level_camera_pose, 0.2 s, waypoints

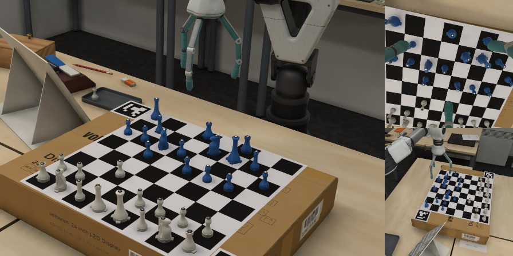R 46 528 1292, 0 100 0, 59 0 -81, 135, tips 0 -75 199, 64 37 200, -64 37 200. Base. Camera 815, 2 46 89, 100 -4 0
R511632573500600500559500419135t500500500i500500500m500500500 B500500500

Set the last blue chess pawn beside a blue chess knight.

R513631574500600500559500419164t500484500i514508500m485509500
